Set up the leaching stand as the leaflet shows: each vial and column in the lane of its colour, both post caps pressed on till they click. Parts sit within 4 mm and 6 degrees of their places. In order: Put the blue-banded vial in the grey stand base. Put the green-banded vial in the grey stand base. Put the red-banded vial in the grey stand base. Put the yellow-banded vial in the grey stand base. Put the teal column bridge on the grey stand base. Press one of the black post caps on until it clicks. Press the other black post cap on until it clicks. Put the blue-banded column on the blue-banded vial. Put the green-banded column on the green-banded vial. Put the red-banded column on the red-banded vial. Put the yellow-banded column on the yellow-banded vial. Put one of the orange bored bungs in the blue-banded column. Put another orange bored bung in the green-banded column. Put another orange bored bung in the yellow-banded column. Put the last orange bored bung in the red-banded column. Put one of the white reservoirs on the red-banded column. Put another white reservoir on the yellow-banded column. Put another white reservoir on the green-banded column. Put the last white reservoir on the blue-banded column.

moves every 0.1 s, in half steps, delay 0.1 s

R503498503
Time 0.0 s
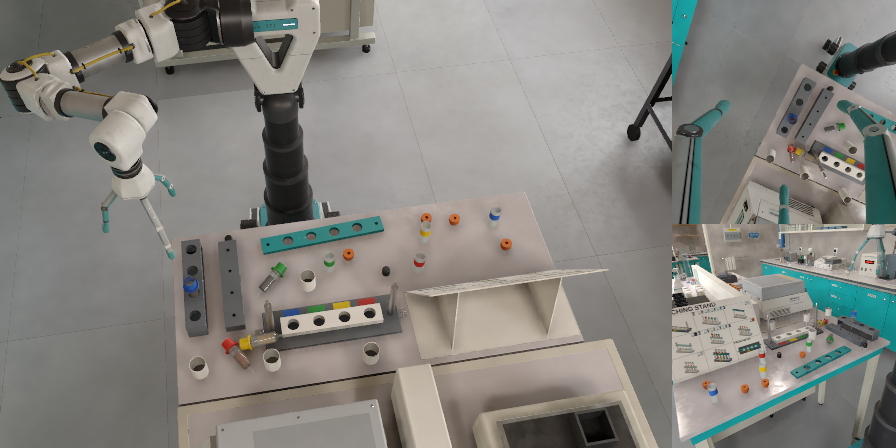C557 R405823458500600500600500510175t500404700i583548700m417548700e343775520

B499504505
B496515518
B492529535
B488541550
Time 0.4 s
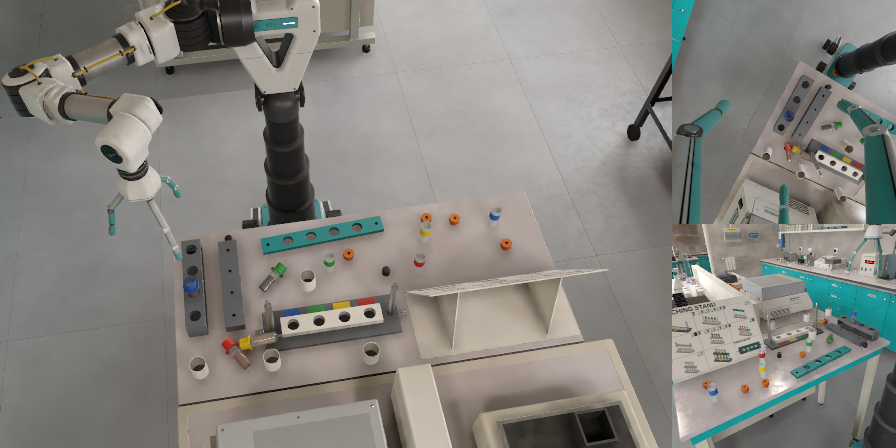C557 R415824457501600500599499515175t500404700i583548700m417548700e353775515

B485549560
B483553565
B484551564
B486545557
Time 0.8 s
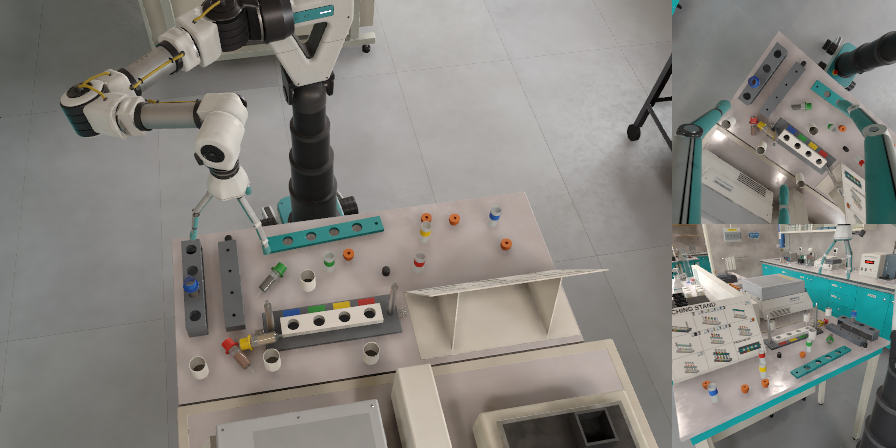C557 R466822460499600500594500534175t500404700i583548700m417548700e390775503

B489535546
B492522531
B496508513
hold
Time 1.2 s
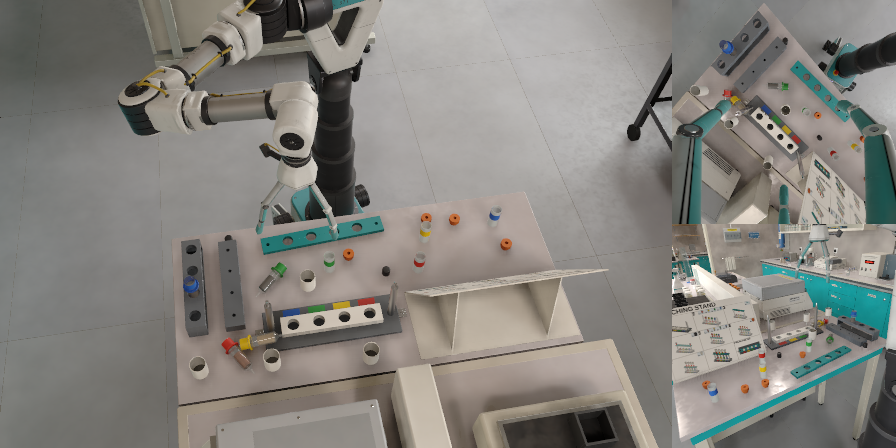C557 R489822465499600500590501543175t500404700i583548700m417548700e406775502

hold
R493500498
hold
hold
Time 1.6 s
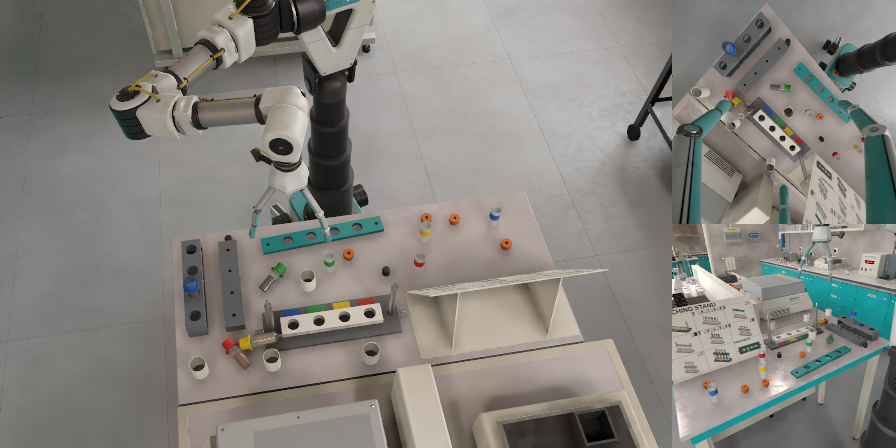C557 R484823462501600501591499542175t500404700i583548700m417548700e405775501

hold
hold
hold
hold
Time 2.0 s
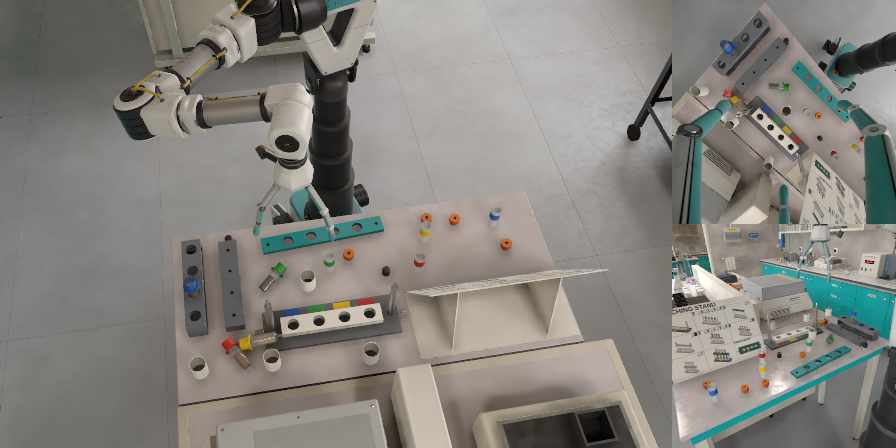C557 R486823464500600500590500543175t500404700i583548700m417548700e407775501

hold
R520508511500502500500t500505500i495497500m505497500 B500500500
R545516522500506500500t500511500i491495500m509495500
R570526529500510500500t500512500i490494500m510494500
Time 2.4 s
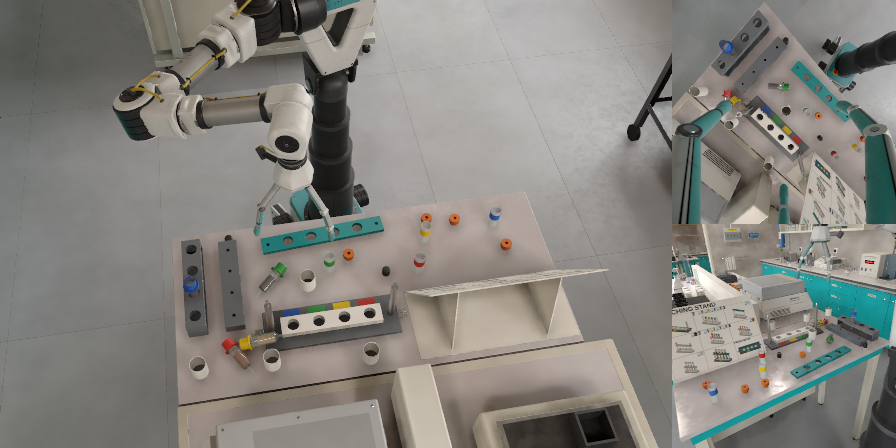C557 R489824465500600500591500541167t500410700i578545700m422545700e408776500

R582532535500512500500t500511500i491495500m509495500
R587536536500512500500t500511500i490495500m510495500
R589538537500512500500t500511500i491495500m509495500
R591538538500512500500t500511500i491494500m509494500
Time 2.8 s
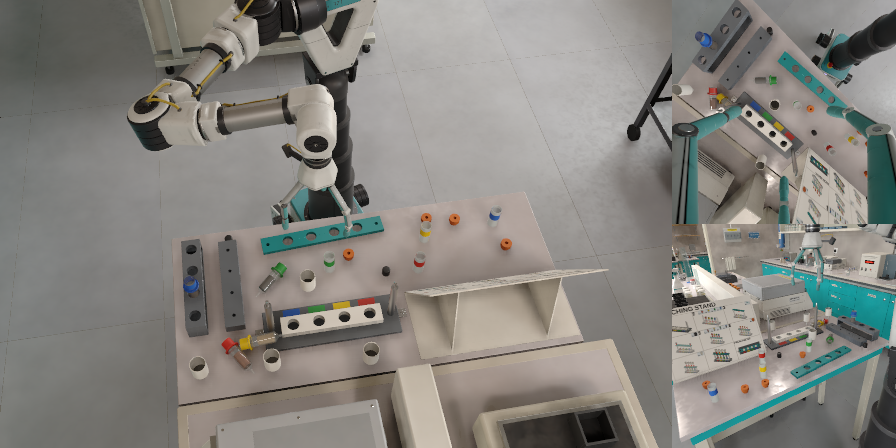C557 R502830470500600500594500535137t500425700i565538700m435538700e417778494

R591538538500514500500t500511500i491494500m509494500e559514470
R591536538499514498500t500511500i490494500m510494500
R589536539499514498500t500511500i490495500m510495500
R588538538499512498500t500511500i490495500m510495500
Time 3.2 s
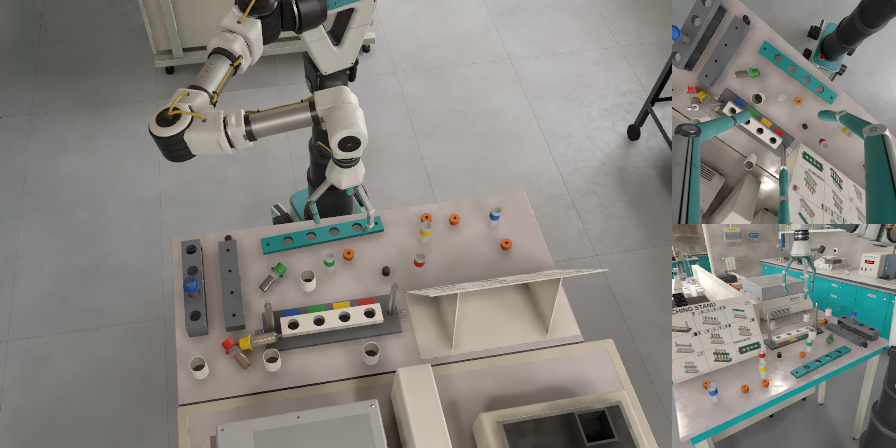C557 R517836475500600500596500527109t500440700i553530700m447530700e429780489

R588538538500512500500t500511500i490494500m510494500
R589538537499512498500t500512500i490494500m510494500
R589538537500512500500t500512500i490494500m510494500
R589538537499514498500t500512500i490494500m510494500
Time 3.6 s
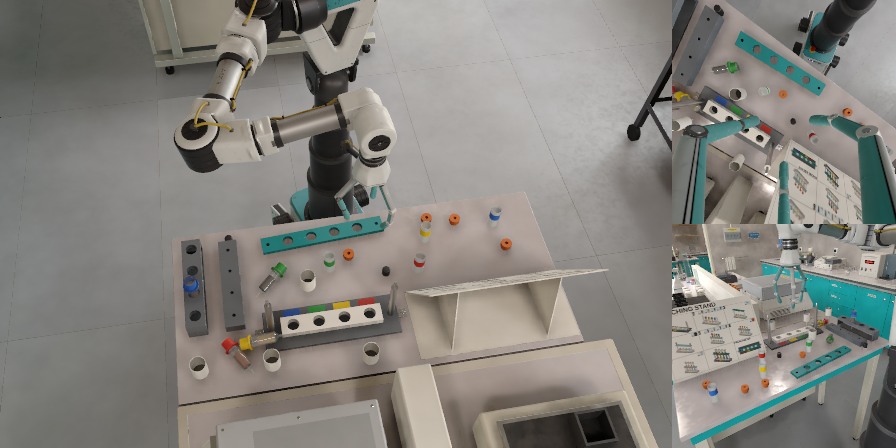C557 R532843481500600500598500521079t500455700i541523700m459523700e442784485

R588536538499514498500t500512500i490494500m510494500e576520487
R589538539499514498500t500512500i489494500m511494500e576518490
R589536539499512498500t500506500i491495500m509495500
R589536537500512500500t500504500i495497500m505497500
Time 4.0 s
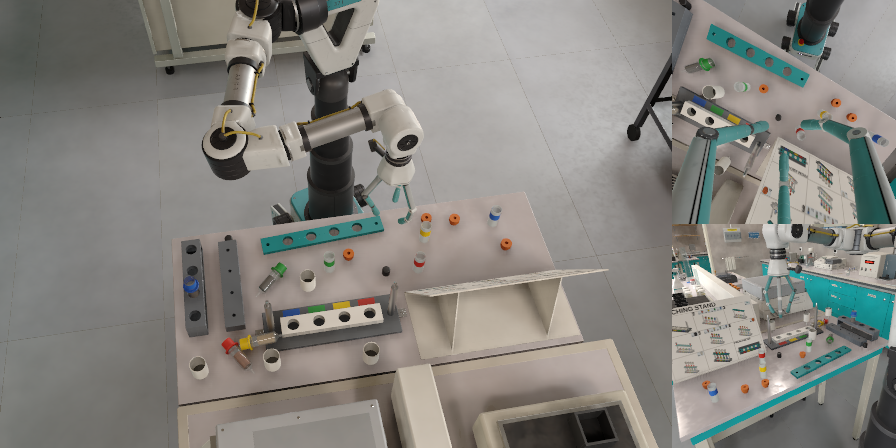C557 R546850487500600500599500513050t500470700i528516700m472516700e456788483

R589538537500512500500t500504499i496498499m504498499
R589538537499514498500t500501500i499499500m501499500
R589538539499514498500
R588536538499512498500t500499500
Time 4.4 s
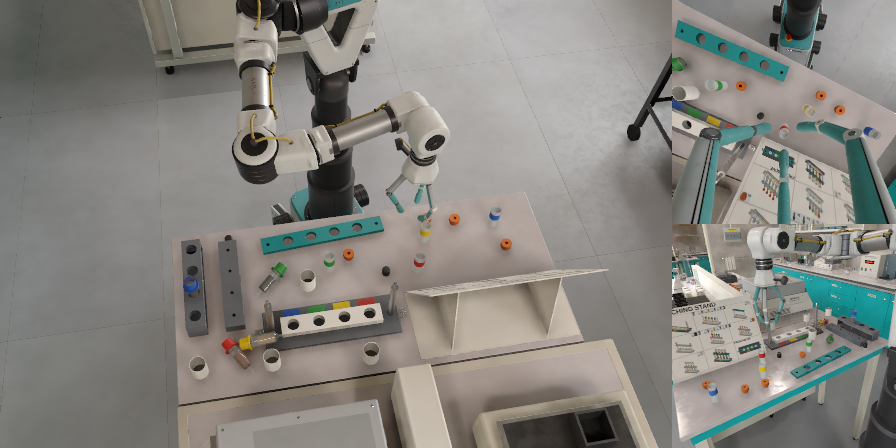C557 R561856492499600500600501505045t500471700i525514700m475514700e471792483

R588538538499512498500
R589540537499512498500
R589538537499514498500
R589536537499514498500
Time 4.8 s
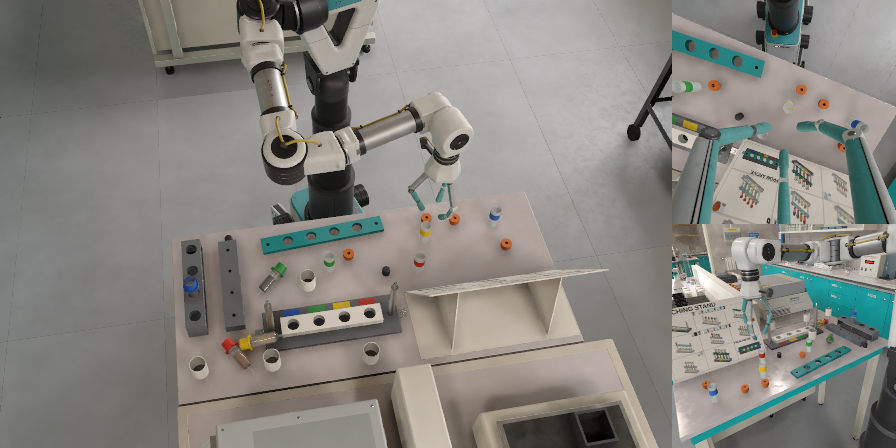C557 R576863498500600500600500498045t500471699i525514700m475514700e485796486

R588538538500512500500e582516527
R588538538499512498500
R588538538499512498500
R588538538499514498500
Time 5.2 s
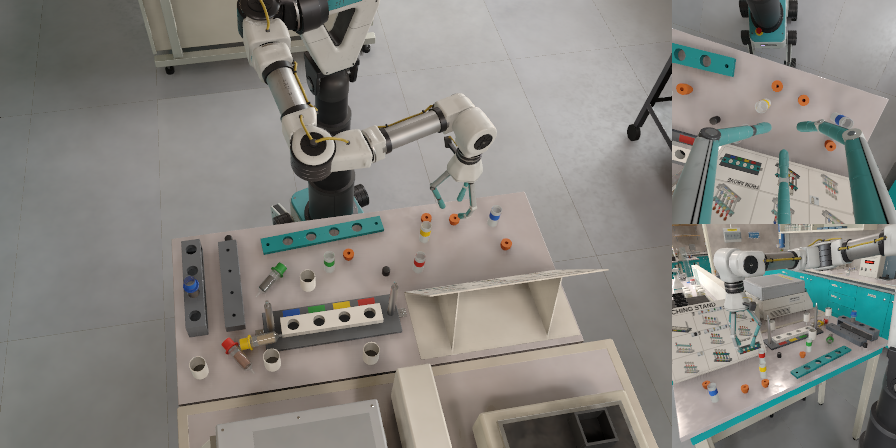C557 R590870503499600500600501491045t500471699i525514700m475514700e500799491

R588538538499514498500
R589538537499514498500
R589538537499512498500
R589536537499512498500
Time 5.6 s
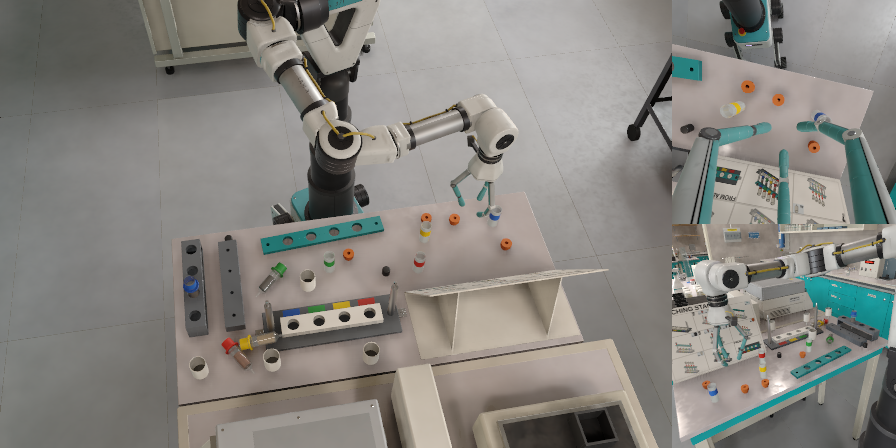C557 R605876509499600500599501483045t500471699i525514700m475514700e514802499

R587536536499512498500
R581536536499512498500e578504563
R573532532499512498500e569504562
R551520522
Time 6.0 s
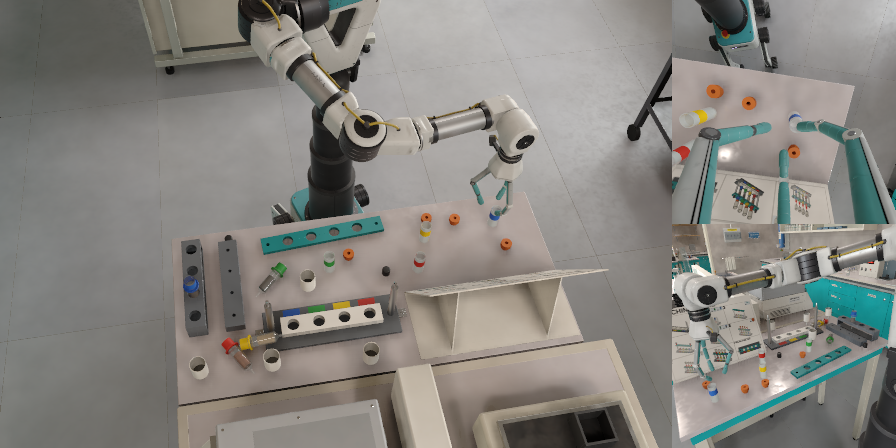C557 R619882514499600500597501476045t500471699i525514700m475514700e527803510

R530510514
hold
hold
hold
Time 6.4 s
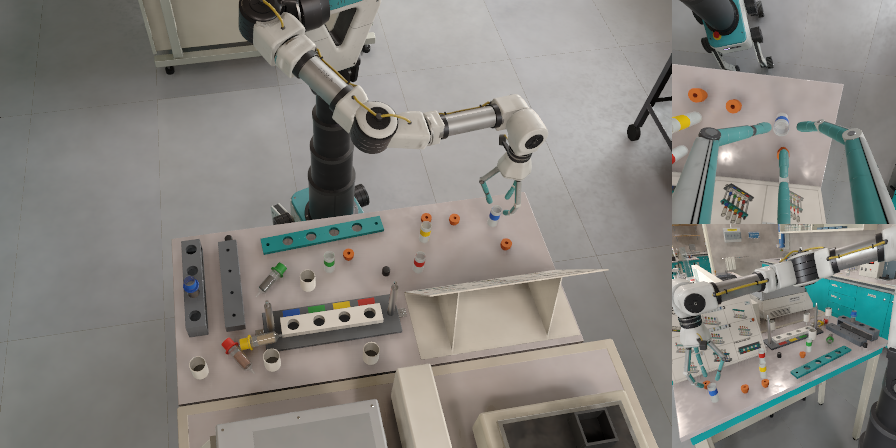C557 R623884516500600500597500475045t500471699i525514700m475514700e531804513

hold
hold
hold
R498496504
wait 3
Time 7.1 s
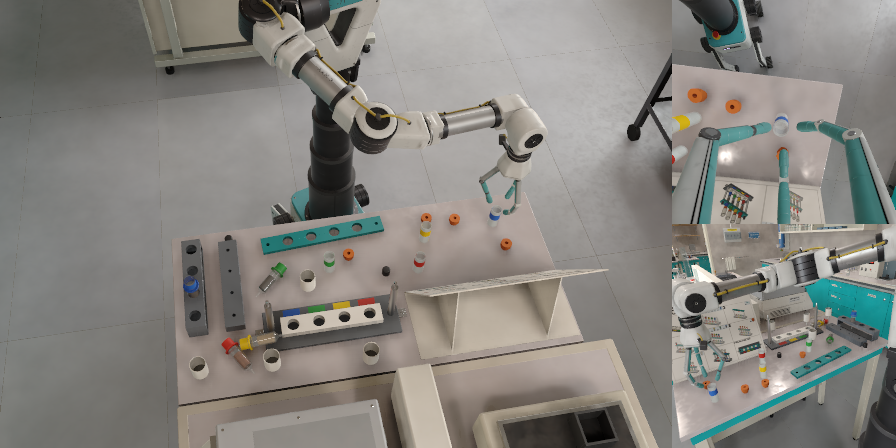C557 R622884516500600500597500475045t500471699i525514700m475514700e530804513

hold
R496512501
R493528501
R491542502
R493546504
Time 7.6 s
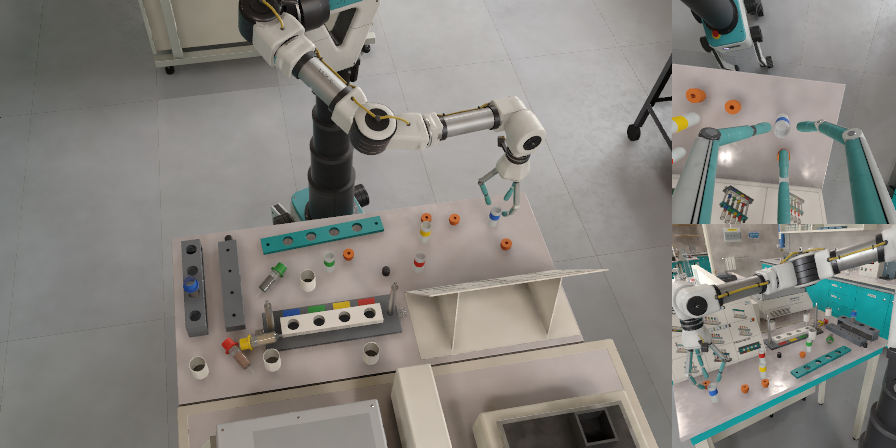C557 R622887516500600500597500475045t500471699i525514700m475514700e530806513

R494544502
R497538503
R497524503
R500512503
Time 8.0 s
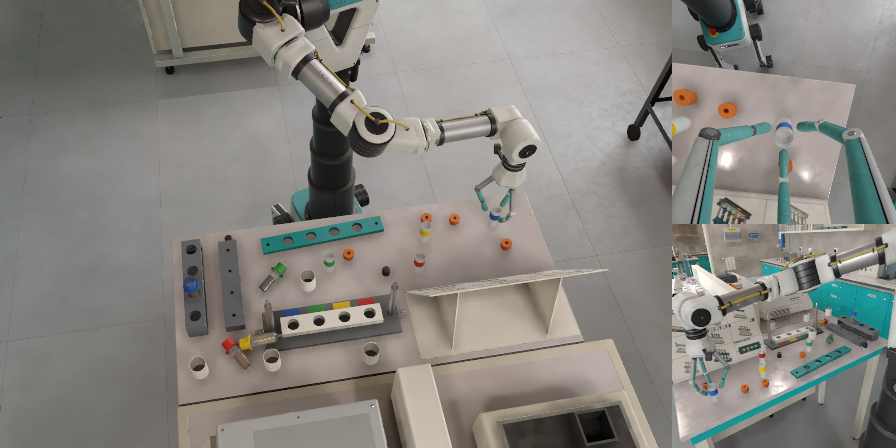C557 R621894516500600500597500475045t500471699i525514700m475514700e530809515

hold
Rt500502500i497498500m503499500
Rt500505500i495497500m505497500
Ri495497500m505497500
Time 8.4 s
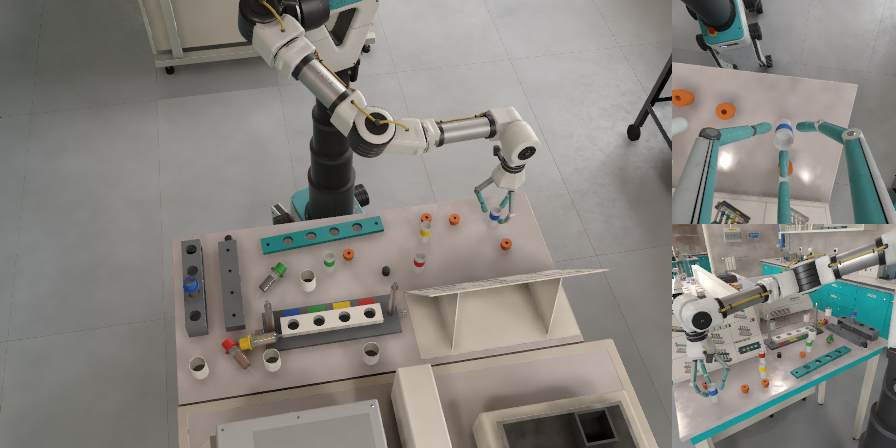C557 R621895516500600500597500475040t500474699i523513700m477513700e530810515

Rt500504500i495497500m505497500
Rt500504500i495497500m505497500
Rt500504500i495497500m505497500
Rt500504500i495497500m505497500
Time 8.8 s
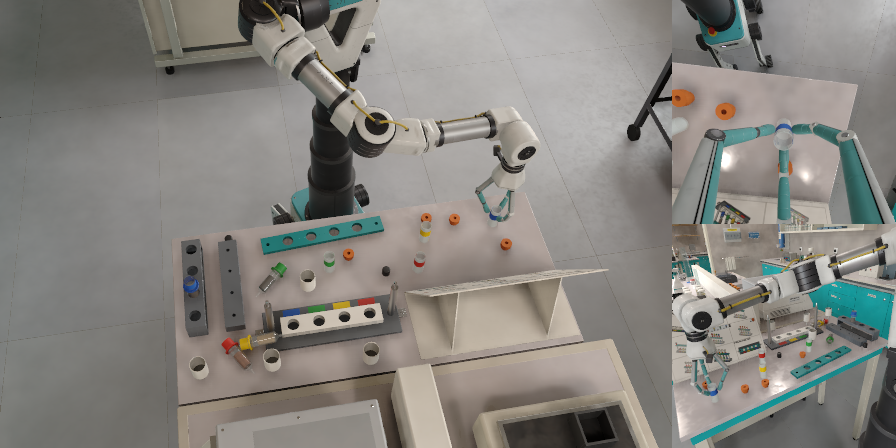C557 R621895516500600500597500475027t500479699i517509700m483510700e530810515

Rt500500501i498499499m502499499
Rt500504498i493496497m507496497
Rt500510497i487493495m513493495
Rt500513495i484491494m517491494
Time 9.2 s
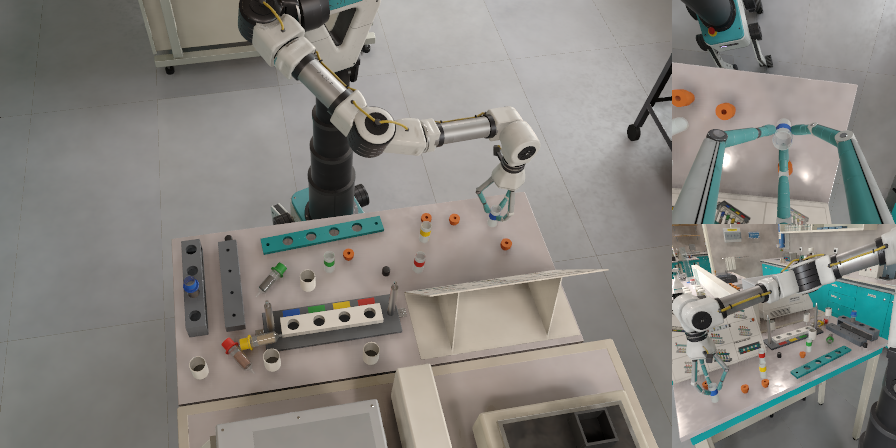C557 R621895516500600500597500475024t500480699i516509699m484509699e530810515

hold
Rt500511497
hold
hold
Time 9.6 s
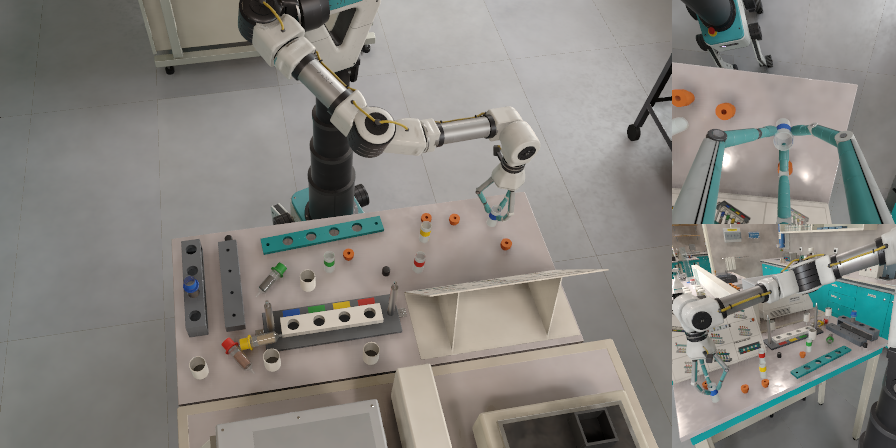C557 R621895516500600500597500475023t500481699i515509699m485509699e530810515

R498474501
R498448501
R497412500e495456475
R493390498e492446470
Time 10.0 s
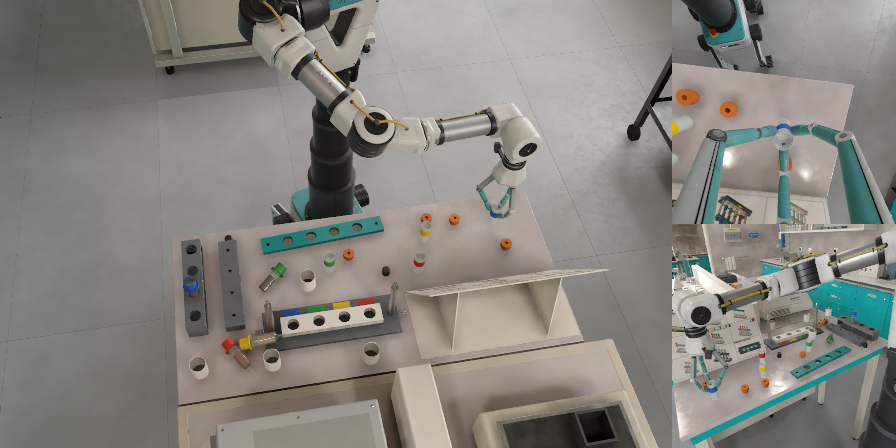C557 R621888516500600500597500475023t500481699i515509699m485509699e529807513

R473380487500502500500e474444454
R449388475e453452443
R421416457501504502500e426468432
R399450444501506502500e408488429
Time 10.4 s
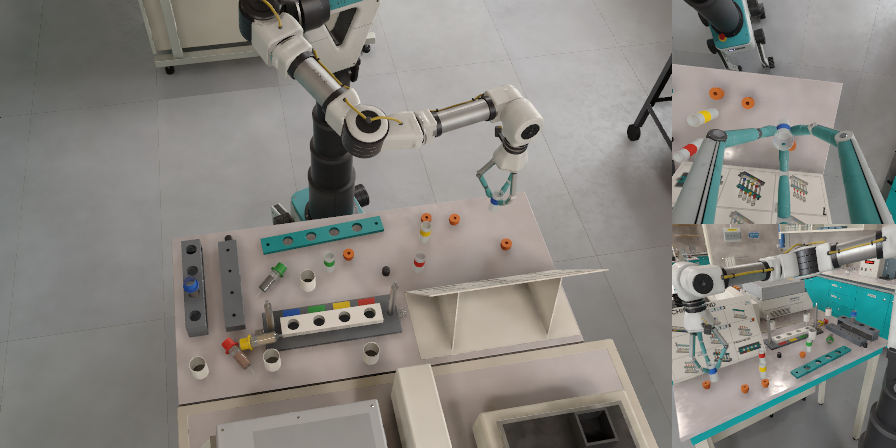C557 R615870512500600499596499473023t500481699i515509699m485509699e522798504

R386478435501506502500e393502431
R380496431501506502500e383510437
R378504431501506502500e381508444
R379508433501506502500
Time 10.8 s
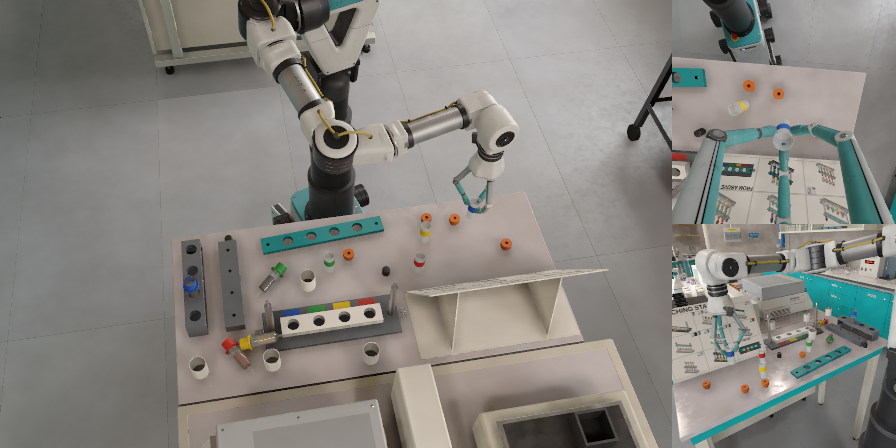C557 R595868501501600500595499470023t500481699i515509699m485509699e503799493

R379510433501508502500
R379510433
R380510431500506503500
R382508433498506501500
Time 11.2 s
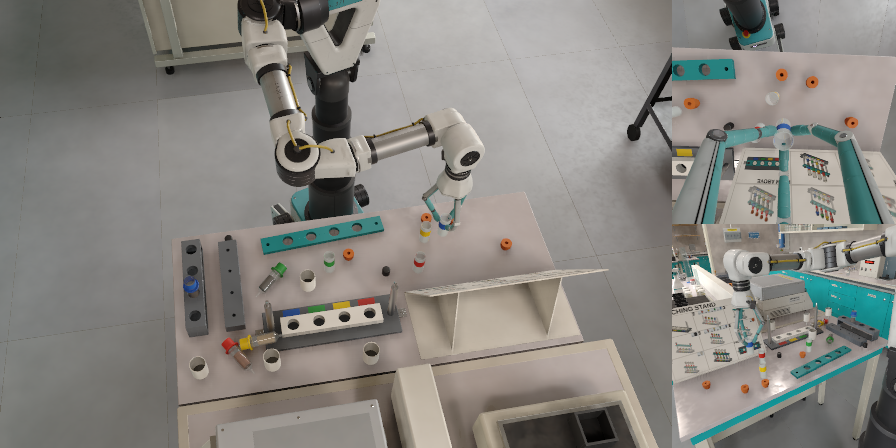C557 R575870489500600500594500467023t500481699i515509699m485509699e483801487

R382508433498508501500e383496484
R380508434e383492490
R379508433500506503500e385490496
R380508431501506502500e386492503
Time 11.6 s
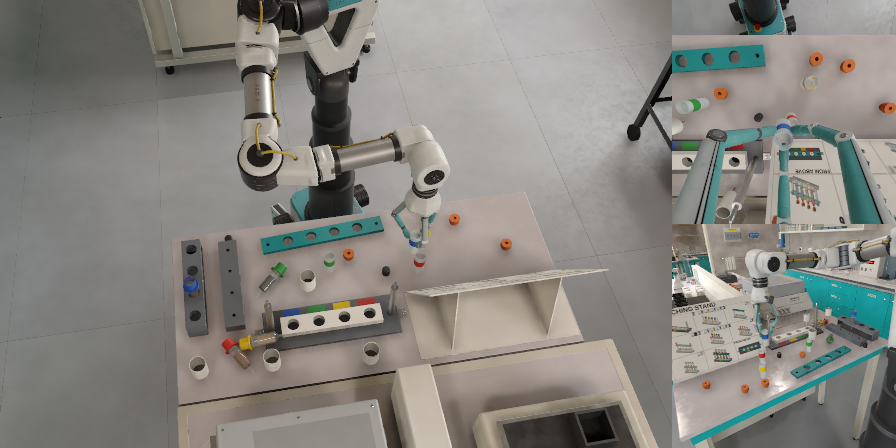C557 R555872477500600500593500463023t500481699i515509699m485509699e463800485

R382510433501508502500e393494508
R382510433501508502500e394492512
R380508434500508503500
R380508431498506501500
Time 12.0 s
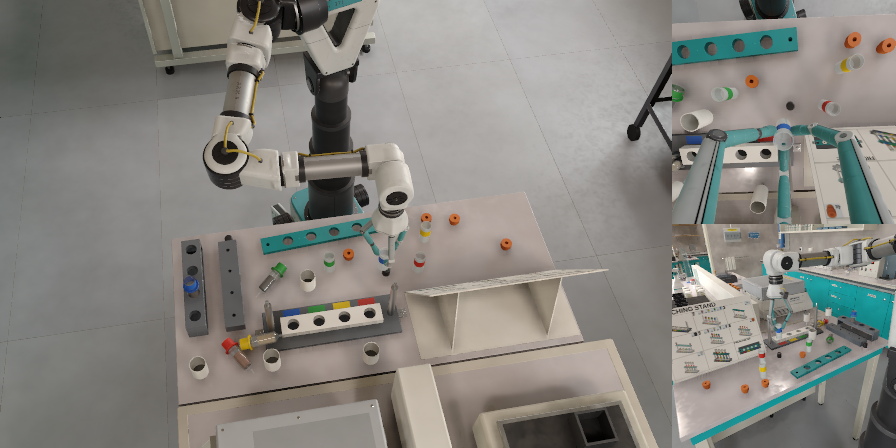C557 R535874466500600500591500459023t500481699i515509699m485509699e446799486

R380508431498506501500
R380508431498506501500
R379508433498506501500
R382508433498506501500e421482528
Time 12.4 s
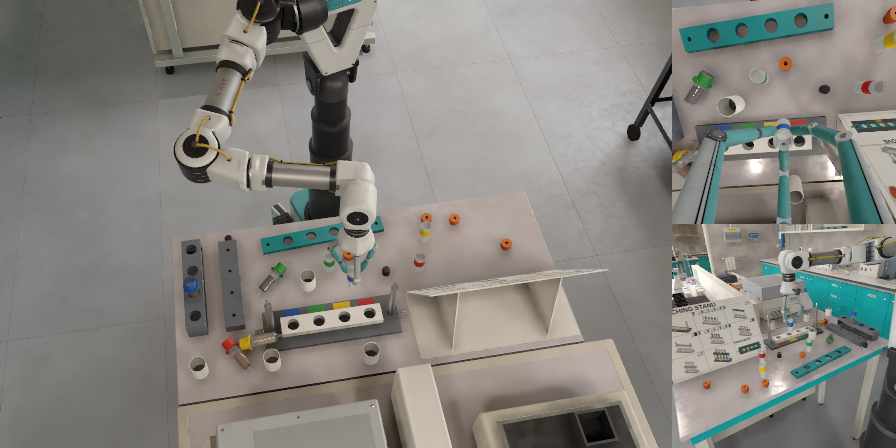C557 R515876454499600500590501456023t500481699i515509699m485509699e431797490

R380508431500508500500
R380506431
R382508433500506500500
R386512437498506501500
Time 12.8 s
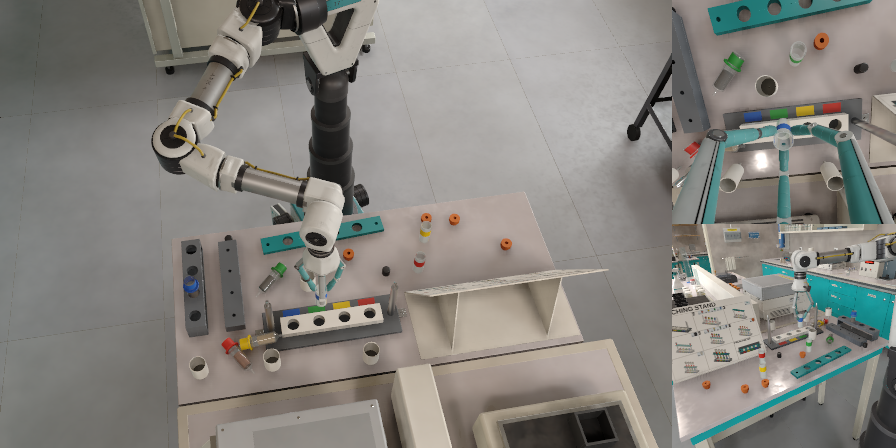C557 R495878442500600500588500453023t500481699i515509699m485509699e420795495

R411528452
R443542470498504501500
R473540487
hold
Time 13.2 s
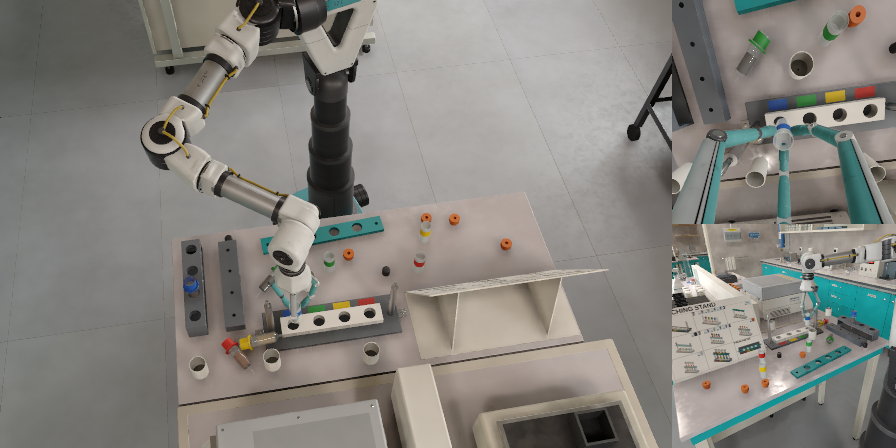C557 R483883435499600500587501450023t500481699i515509699m485509699e416796497

hold
R501500504
hold
hold
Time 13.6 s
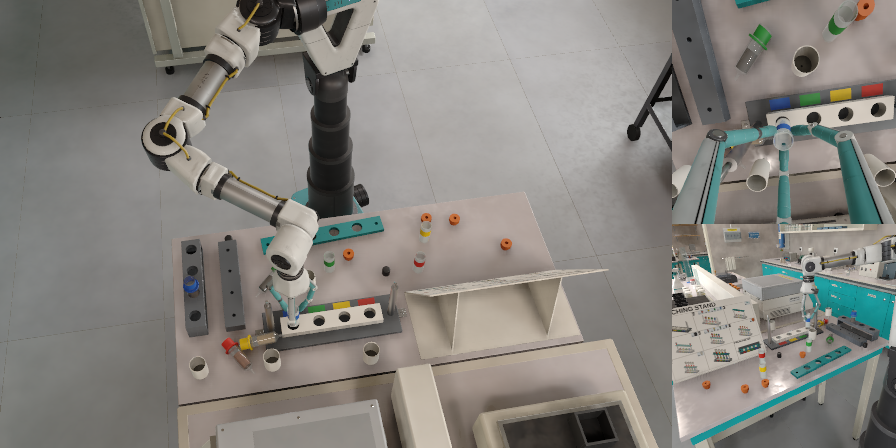C557 R483885435499600500587501450023t500481699i515509699m485509699e416796497

Ri485490494
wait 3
R503496503
hold
hold
R503498503
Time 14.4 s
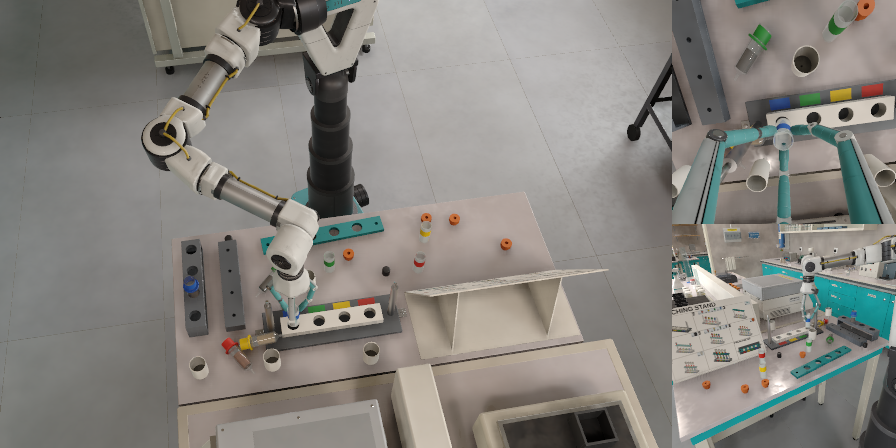C557 R483885435499600500587501450023t500481699i515508699m485509699e416796497

R500504503499500498500
R497508503
R496510501
R498510501
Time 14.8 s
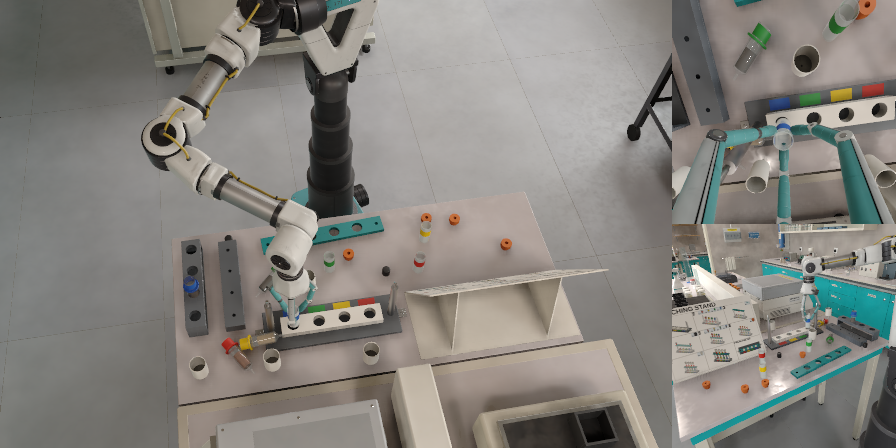C557 R482886435500600500587500450023t500481699i515508699m485509699e416797497

R500512503
R501512502
R500510503
R500510503
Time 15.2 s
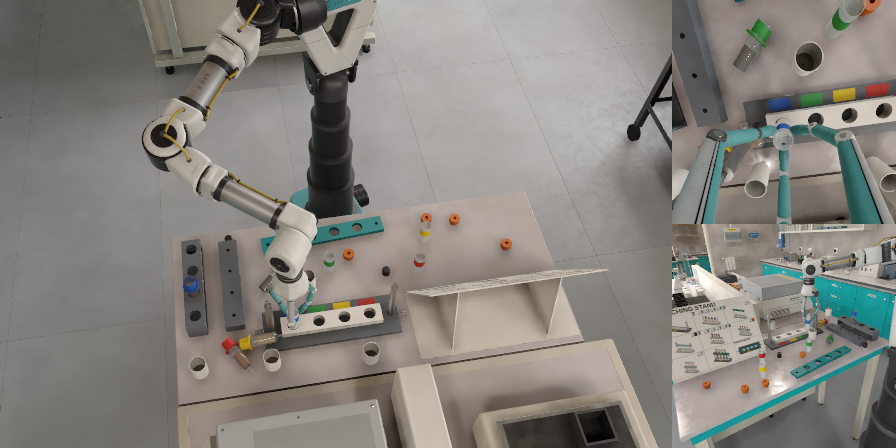C557 R482888435500600500587500450023t500481699i515508699m485509699e416798497

R500510503
R503512503
R503512503
R503512503
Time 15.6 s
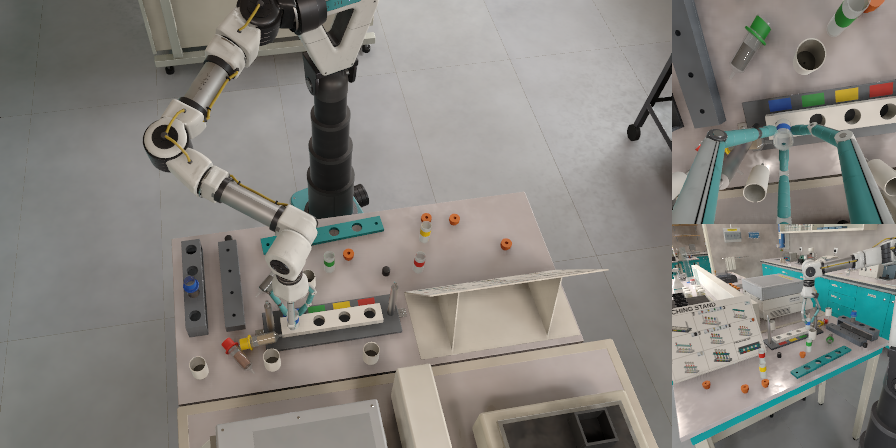C557 R482891435500600499587500450023t500481699i515508699m485509699e417799497

R500510503
R500506503
hold
hold
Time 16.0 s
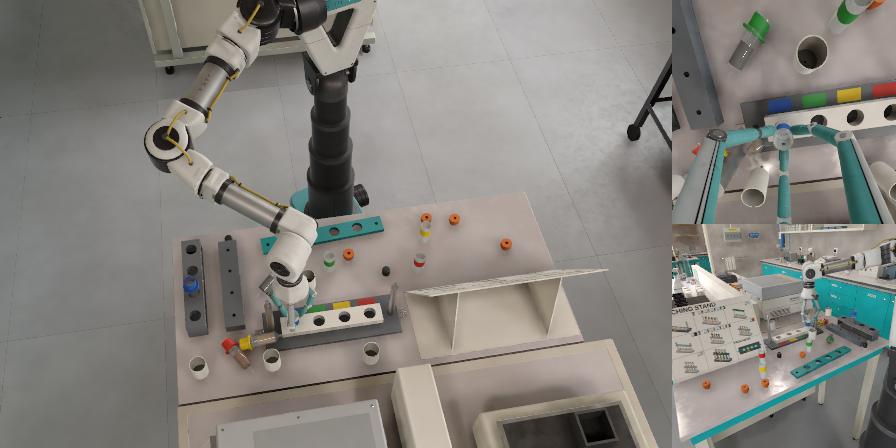C557 R482892435500600499587500450023t500481699i515508699m485509699e417799497

Rt500506498i491495497m509495497
Rt500501500i499500500m501499500
Rt500499500i501500500m499500500
Rt500498500i501501500m499501500
Rt500498500i502501500m498501500
Rt500498500i502501500m498501500
Rt500494500i506504500m494504500
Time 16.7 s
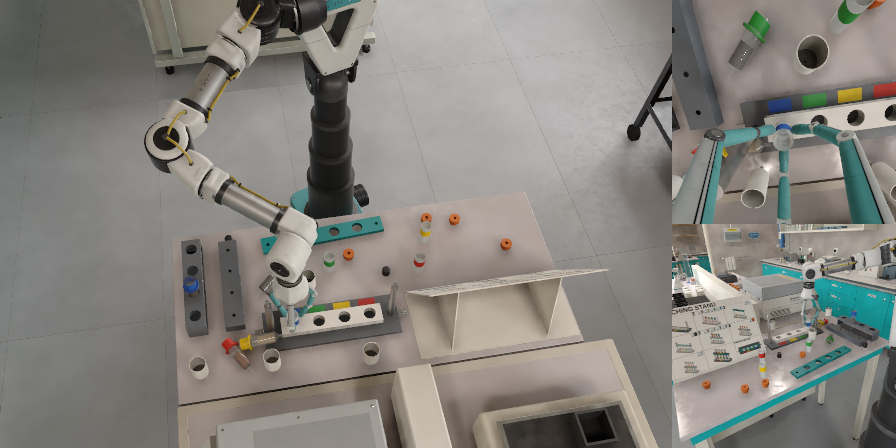C557 R482893435500600499587500450029t500478699i518510699m482510700e417800497

Rt500496500
Rt500497501m496503500
hold
hold
hold
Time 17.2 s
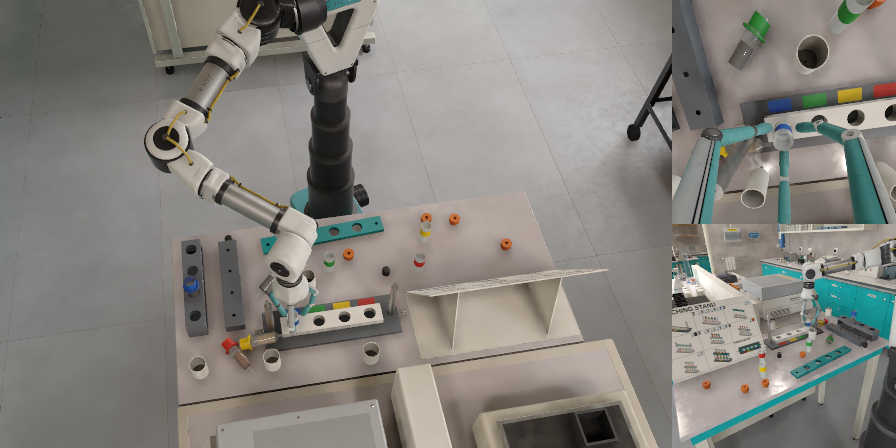C557 R482893435500600499587500450041t500473700i523513700m477514700e417800497

R501476504e496486498
R501452504
R505420509
R510404523t500498500i502501500m498501500
R526416552
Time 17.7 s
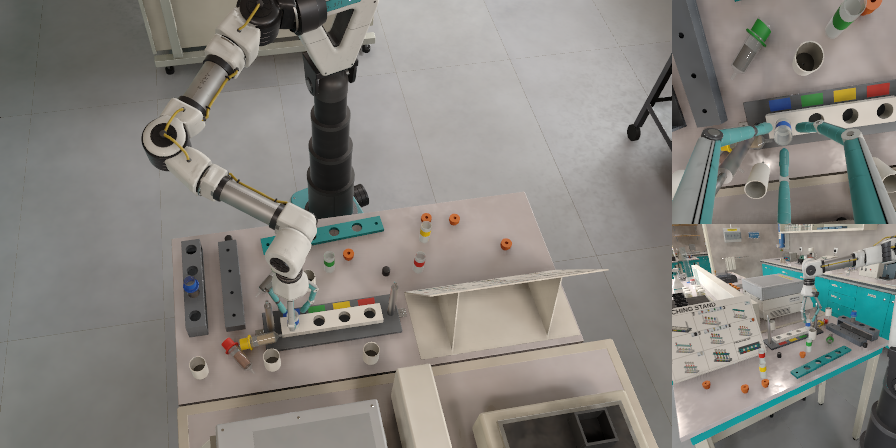C557 R483885435500600499587500450041t500473700i523513700m477514700e415795498

R541442581
R552480603
R558504614
R559520618e498512504
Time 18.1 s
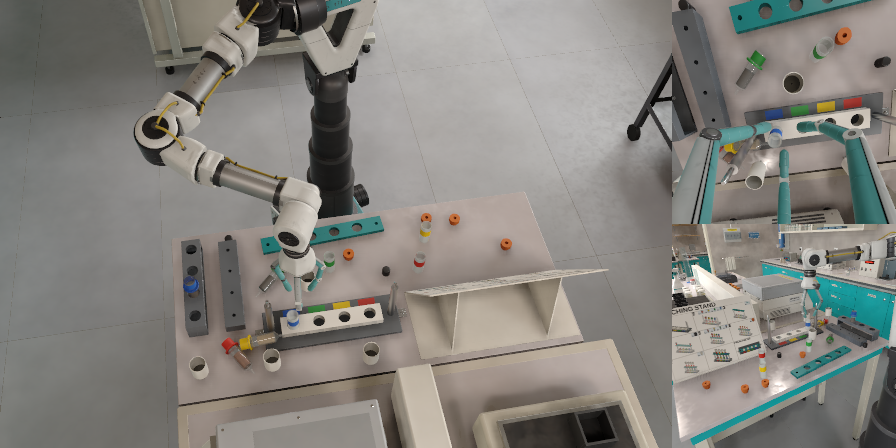C557 R489876448500600499587499450045t500471700i525514700m475515700e412794499

R559524618502500499500e504514502
R559526618e506516500
R558526614
R550524602
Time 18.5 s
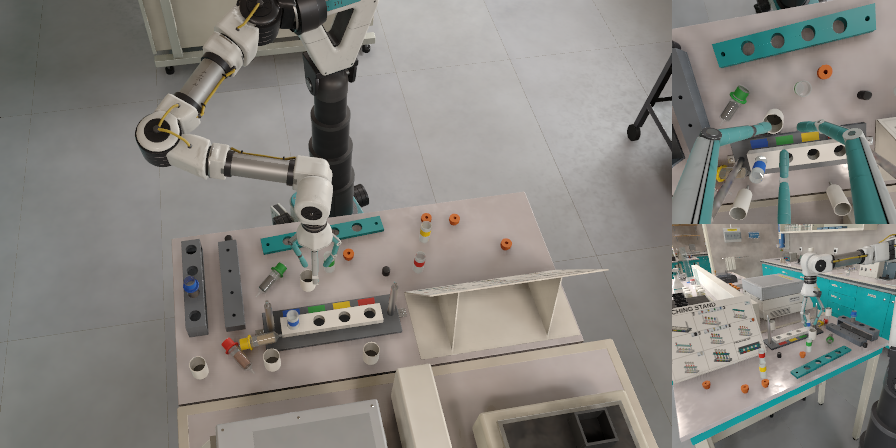C557 R499880467500600499587500450045t500471700i525514700m475515700e414797499

R541516581
R527510553
R516504531
hold
